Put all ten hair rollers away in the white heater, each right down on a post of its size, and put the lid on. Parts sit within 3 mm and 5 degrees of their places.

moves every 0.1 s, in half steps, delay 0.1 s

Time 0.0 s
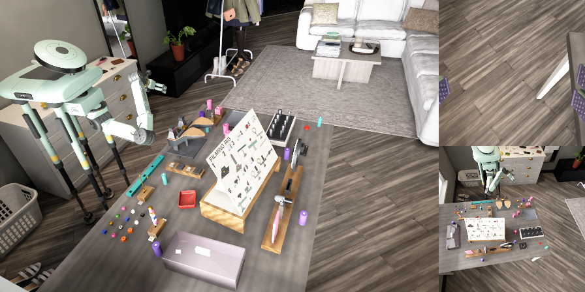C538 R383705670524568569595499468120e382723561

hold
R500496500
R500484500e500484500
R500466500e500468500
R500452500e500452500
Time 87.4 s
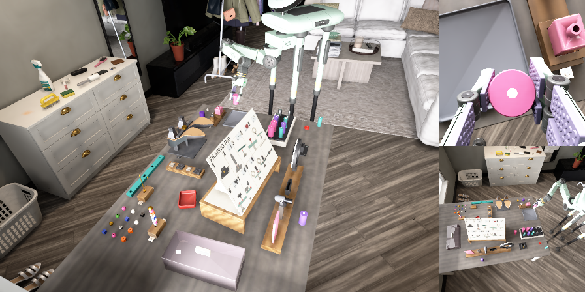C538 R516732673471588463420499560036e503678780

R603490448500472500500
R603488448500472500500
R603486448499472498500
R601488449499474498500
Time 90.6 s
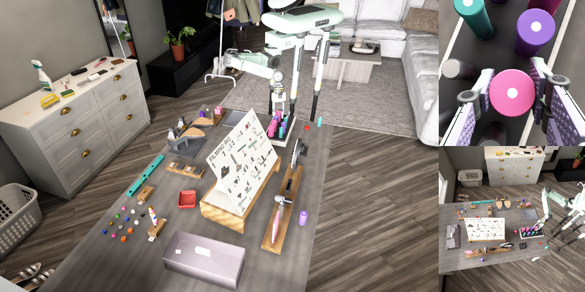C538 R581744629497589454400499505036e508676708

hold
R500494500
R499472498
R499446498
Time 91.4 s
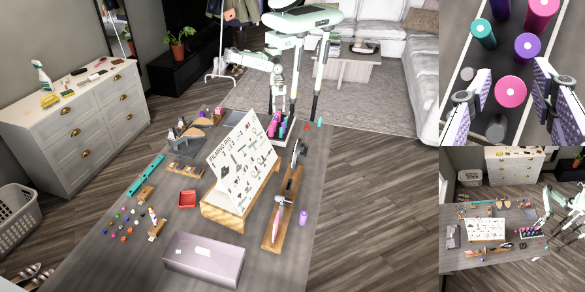C538 R580730628498589454400500505044e509670710

R455488404500472500500
R453500401500470500500
R452502400497470500500
R452504400497470500500
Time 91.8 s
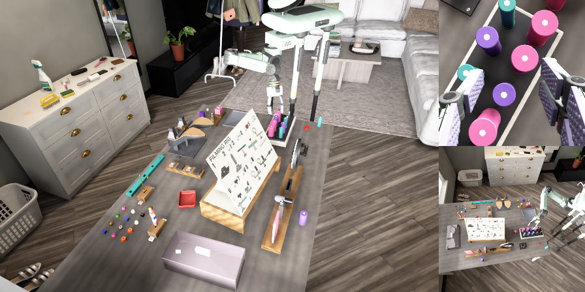C538 R572725611506589455401500487060e509674707

R454504403498470501500
R453504401498470501500
R452504400498470501500
R453508401498472501500
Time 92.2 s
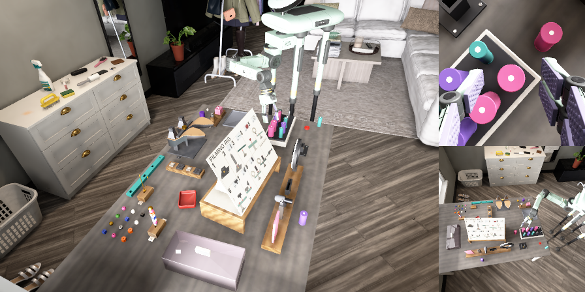C538 R562725591516589457406500465060e513682698

R461526417498476501500
R467546433498480501500
R480556461
R490550482
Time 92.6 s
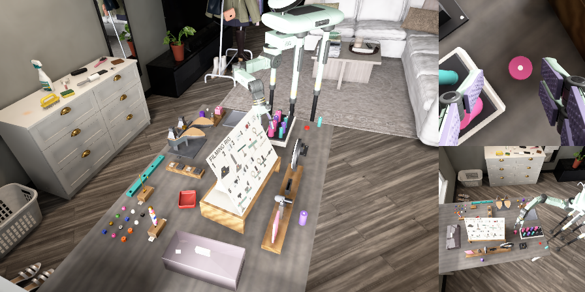C538 R553730573524589462414501448060e523689685

R497532495497500502500
hold
hold
hold
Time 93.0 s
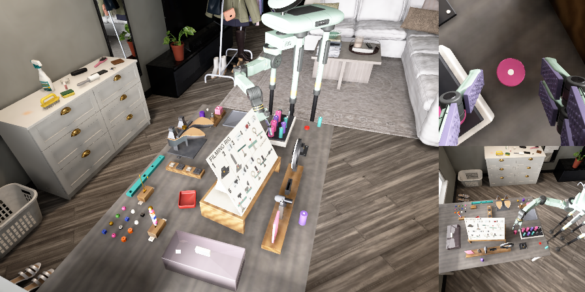C538 R552737571524589461415500447060e524693684

R504526495500500500494
R509550489
R511566485
R510564486
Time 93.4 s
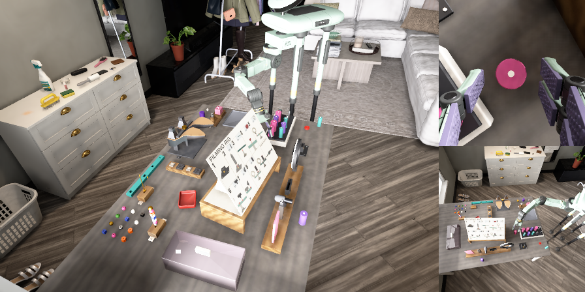C538 R553742570524589461415500447057e525695683

R508554487
R506542491
R504524495
hold
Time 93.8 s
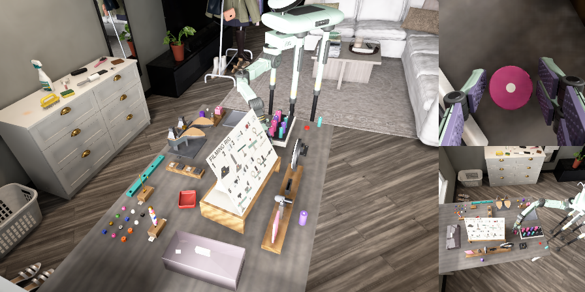C538 R555754567524589461415500447054e527701680

hold
R500498500500500500474
hold
hold
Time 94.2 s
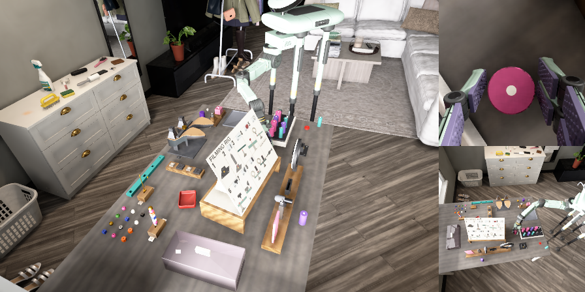C538 R555755567524589461415500447052e528701680

R500500500
hold
hold
hold
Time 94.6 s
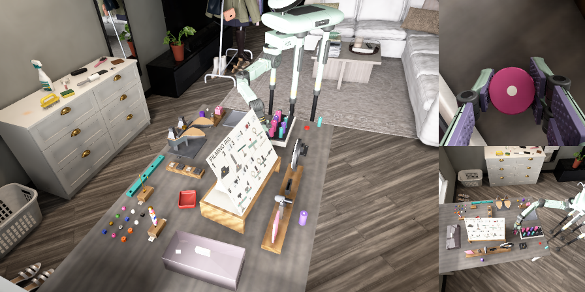C538 R555755567524589461415500447037e528701680

hold
hold
hold
R500472500
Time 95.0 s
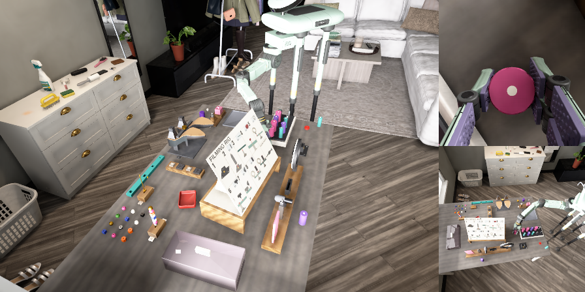C538 R555755567524589461415500447036e528701680

R498442504
R487418519
R478408538
R477404550
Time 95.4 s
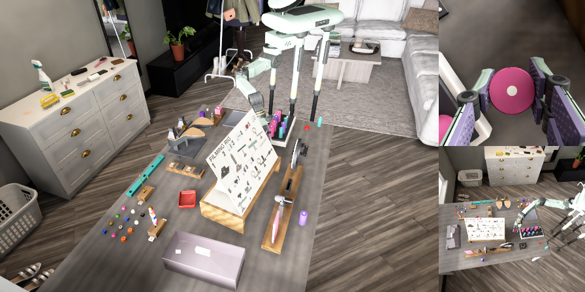C538 R553742569524589460415499447036e526696682

R482408559502502499500
R498420570502510499500
R517436581502520499500
R539456590502530499500e458460566
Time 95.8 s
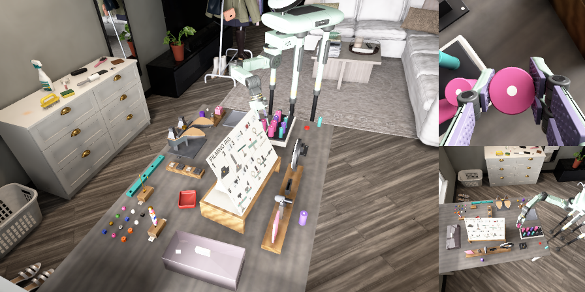C538 R551724582522589459412499452036e517686692

R554472594502534499500
R562482596502536499500
R565486596502536499500
R566488598502536499500
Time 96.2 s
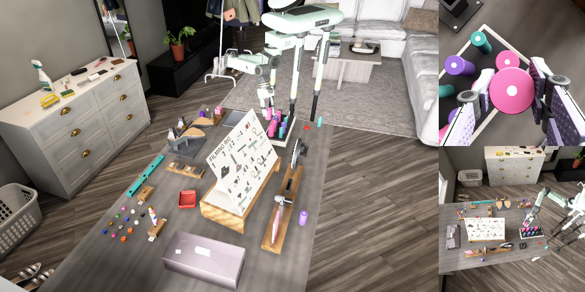C538 R562718602511588455403499475036e509677706

R563490597502536499500e502454528
R562496598502538499500e502482510
R560504600502538499500e506486501
R557514599502538499500e508494490
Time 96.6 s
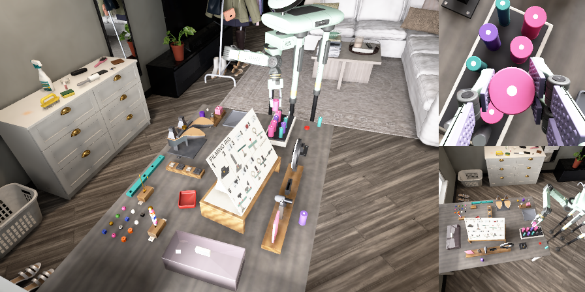C538 R575716622499588453400500502036e509668712

R556520600502538499500e512498479
R548526596502536499500e516498474
R540530589503534500500e516514460
R532528573503528500500e517514459
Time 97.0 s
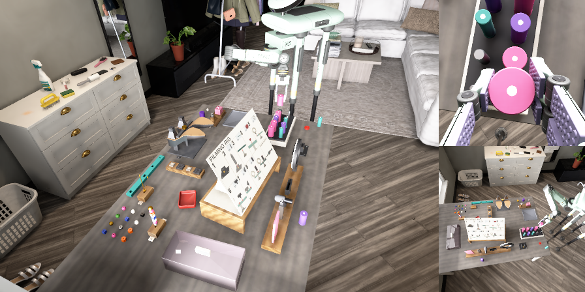C538 R585721642487588455404500528036e511667709

R524524552502520499500
R513514530
R505506511
hold
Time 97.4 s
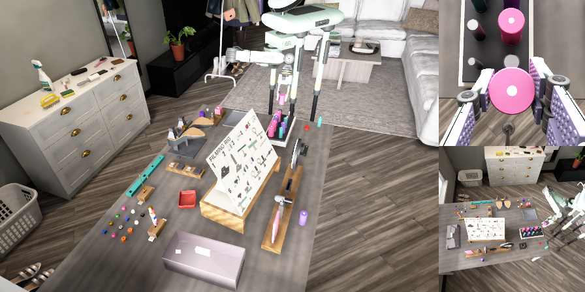C538 R589725652482588457408500539036e514668704

hold
hold
hold
R491504477
R483508455
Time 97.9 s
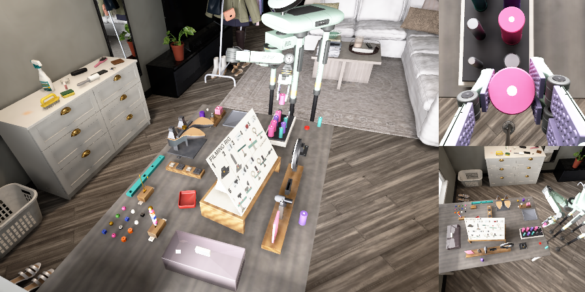C538 R589725651482589457408500539036e514668703

R482516454
R487524468
R493536483
R497546495
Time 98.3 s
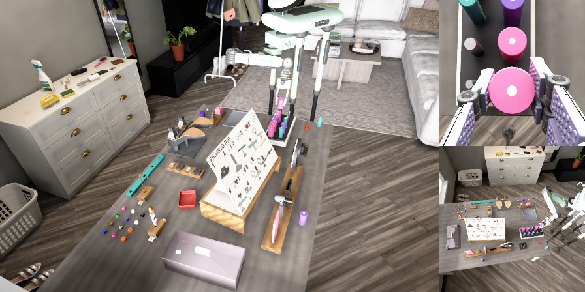C538 R586729643482589457408500539036e513671703

R500550500500500500500
R500550500
R500550500
R500544500
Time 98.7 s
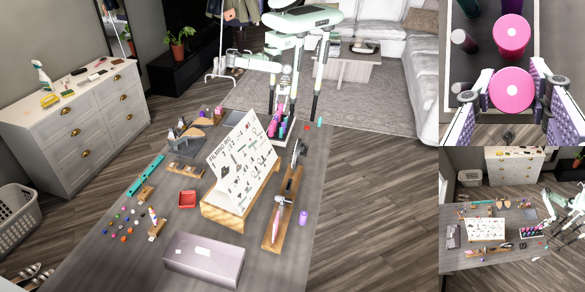C538 R586740643482589457408500539036e513675701

R500526500
R500510500
hold
hold
R500504500500500500510
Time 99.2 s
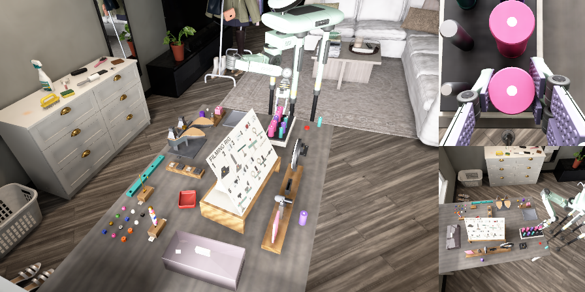C538 R586744643482589457408500539036e513678700

R500504500500500500508
hold
hold
R500484500
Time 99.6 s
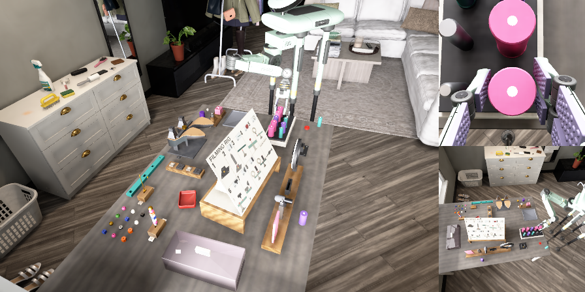C538 R586745643482588457408500539044e513678700

R500460500
R502434499
R506414498
R524422493500492500516
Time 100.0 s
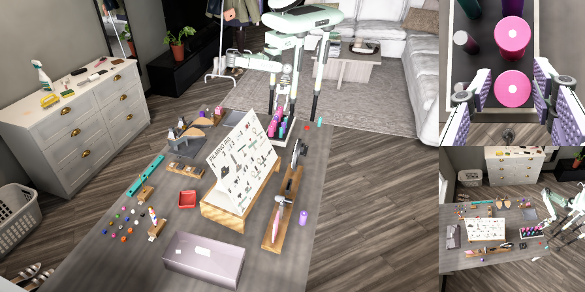C538 R586735643482588457408500539044e513675701

R552458488500478500500
R575494482500468500500
R586512479500464500500
R590518479500462500500
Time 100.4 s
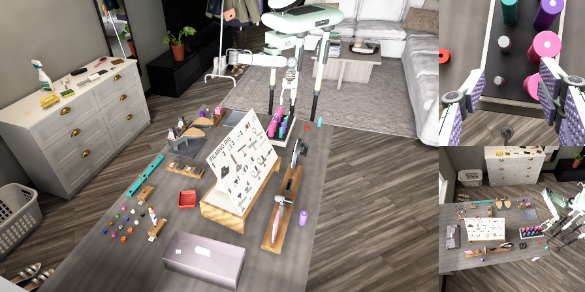C538 R598727640489589455403500523060e517670697

R590518479500460500500
R588518480500462500500
R590520479499462498500
R593520479500462497500
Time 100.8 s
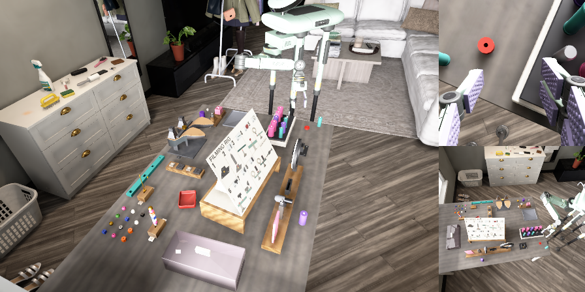C538 R616731635501589454400499496060e527673686

R593520479500460497500
R588518480499462498500
R584518480499464498500
R572516484500470500500
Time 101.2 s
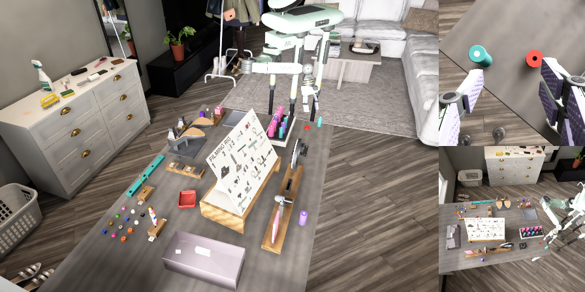C538 R635735631514589456405500469060e537677676

R554512487499476498500
R536508492499484498500
R515504497
hold
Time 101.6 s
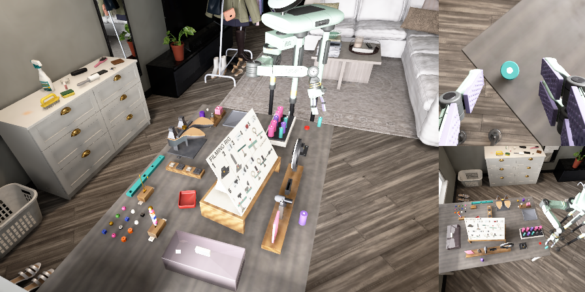C538 R646737629521589459411500455060e544680671

hold
R503524493500500500481
R508550487
R510564483
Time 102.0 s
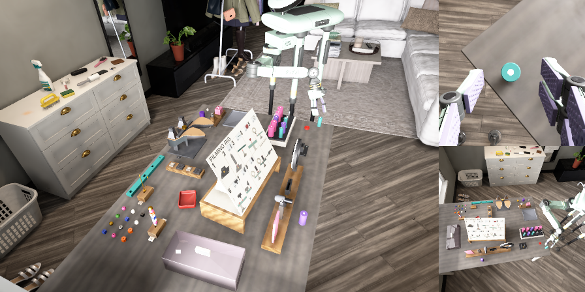C538 R646741628521589459411500455058e544681671

R509562484
R508554487
R506542491
R501524494
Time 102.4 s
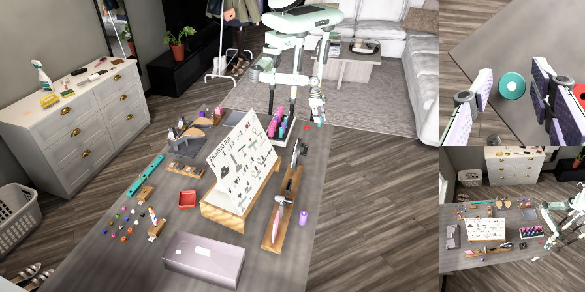C538 R648753624521589459411500455041e547688668

R500508497
hold
R500500500500500500474
R500500500
hold
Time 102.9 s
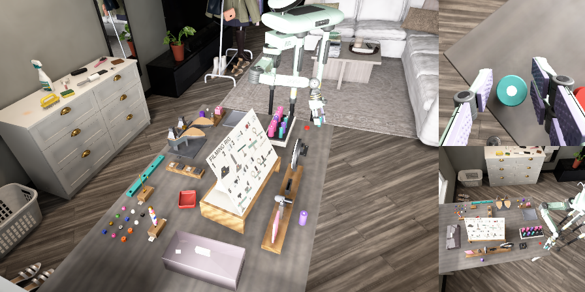C538 R648755624521589459411500455041e548690668

hold
hold
hold
hold
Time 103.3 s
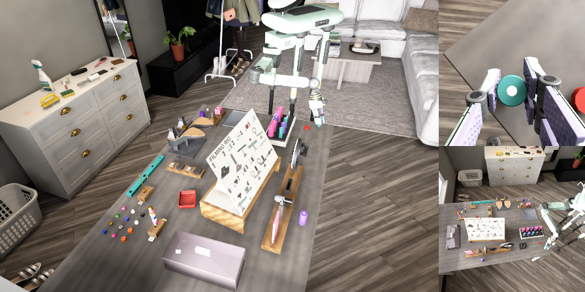C538 R648755624521589459411500455024e548690668

hold
hold
hold
R498474501
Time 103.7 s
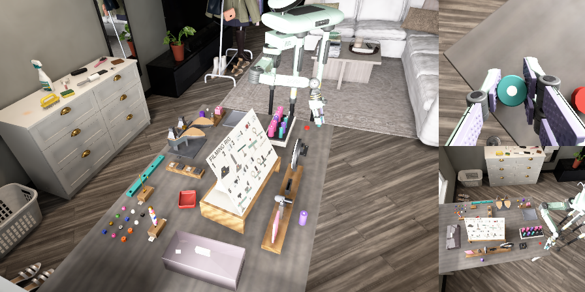C538 R648755624521589459411500455023e548690668

R496446505
R485430528
R472430551
R456436560500504500500
